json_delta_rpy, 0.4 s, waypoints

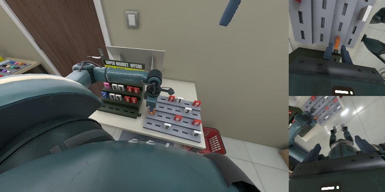R 288 -3 539, 0 0 -100, 0 -100 0, 110. L 387 210 100, 1 -1 -100, -93 -36 0, 27. Base. Head 37 47. Camera 93 48 557, 55 41 -73, 60 -80 0

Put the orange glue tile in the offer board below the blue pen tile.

{"right": {"position": {"x": 0.1, "y": 0.1, "z": 0.0}}, "left": {"position": {"x": -0.3, "y": -0.8, "z": -33.0}}, "base": {"forward": 0.0, "left": -0.1, "turn_left": 0.0}, "head": {"pan": -0.1, "tilt": -0.1}}
